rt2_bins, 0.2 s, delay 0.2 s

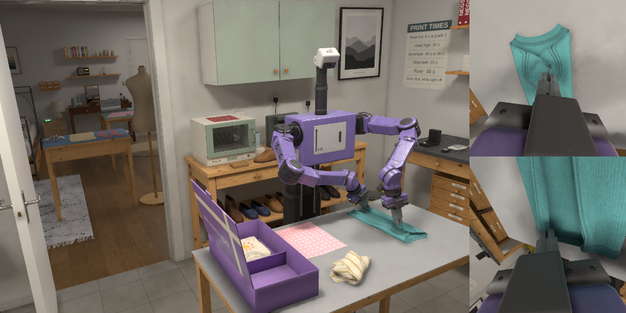R 305 89 28, -1 59 -81, 2 -81 -59, 3. L 541 48 58, 14 15 -98, -32 -93 -19, 4. Base. Camera 1583 -1155 786, -88 38 -27, 41 91 -5

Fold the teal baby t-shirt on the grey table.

0 128 127 126 131 127 128 240 128 126 123 129 127 126 255 128 128 128
